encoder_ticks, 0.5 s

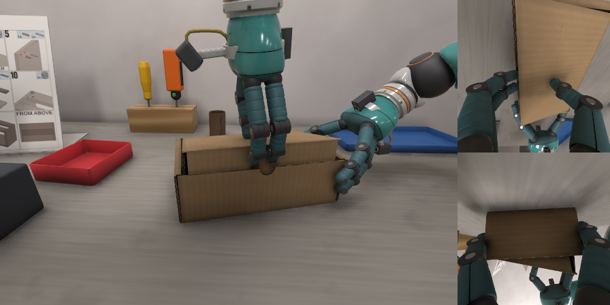R joints 72 81 -80 85 -21 56 -13, 486 -262 44, 4 82 -57, -100 6 1, 126, tips 0 -81 142, 12 75 146, -12 81 142. L joints 115 20 -86 82 93 -72 -97, 455 -137 101, 12 -12 -99, 99 -6 13, 50, tips 0 35 145, 12 -32 146, -12 -32 147. Torso joints 449. Base. Head -16 23. Camera 194 -25 206, 88 -25 -40, -27 -96 0
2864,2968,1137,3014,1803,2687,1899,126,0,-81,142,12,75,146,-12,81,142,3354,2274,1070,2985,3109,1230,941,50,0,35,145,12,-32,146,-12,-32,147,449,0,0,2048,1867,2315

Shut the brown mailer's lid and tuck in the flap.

2865,2968,1137,3014,1803,2688,1897,126,0,-72,146,12,63,150,-12,80,143,3312,2243,1096,2885,3191,1185,843,47,0,32,146,12,-33,147,-12,-33,147,448,0,0,2048,1866,2315
